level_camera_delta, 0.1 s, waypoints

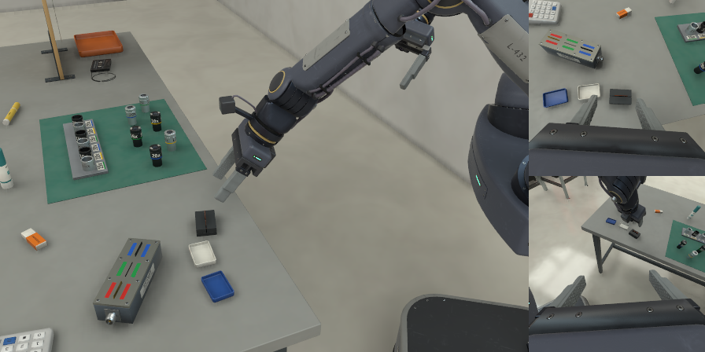R 236 381 982, -56 67 -49, -76 -17 63, 110. L -83 529 788, -60 80 -7, -12 -1 99, 66. Camera 641, 0 55 84, 100 0 0

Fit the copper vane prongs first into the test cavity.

R500500500 L481526508499498501500
